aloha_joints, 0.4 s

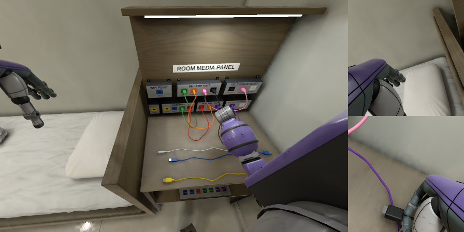R joints 19 24 16 97 -16 -110 102, 311 -510 819, 4 -8 -100, -57 -82 4, 0, tips 17 37 106, 19 52 108, 6 43 64, -10 42 56. L joints 98 45 -50 122 63 -108 61, 468 153 1187, 0 0 -100, -100 0 0, 96, tips 15 12 123, 21 -106 124, 4 -106 125, -13 -107 122. Torso joints 483. Base. Head -27 46. Camera 131 -36 1376, 62 -31 -72, -45 -89 0
[1.712, 0.785, -0.866, 2.122, 1.101, -1.877, 1.057, 1.00, 0.015, 0.012, 0.123, 0.021, -0.106, 0.124, 0.004, -0.106, 0.125, -0.013, -0.107, 0.122, 0.331, 0.425, 0.285, 1.687, -0.286, -1.926, 1.786, 0.00, 0.017, 0.037, 0.106, 0.019, 0.052, 0.108, 0.006, 0.043, 0.064, -0.010, 0.042, 0.056, 0.483, 0.000, 0.000, 0.000, -0.467, 0.799]

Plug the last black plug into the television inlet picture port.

[1.712, 0.786, -0.866, 2.123, 1.101, -1.876, 1.057, 1.00, 0.015, 0.012, 0.123, 0.021, -0.106, 0.124, 0.004, -0.106, 0.125, -0.013, -0.107, 0.122, 0.278, 0.485, 0.335, 1.726, -0.272, -1.736, 1.764, 0.00, 0.019, 0.047, 0.101, 0.021, 0.043, 0.102, 0.006, 0.044, 0.063, -0.010, 0.043, 0.056, 0.483, 0.000, 0.000, 0.000, -0.467, 0.799]
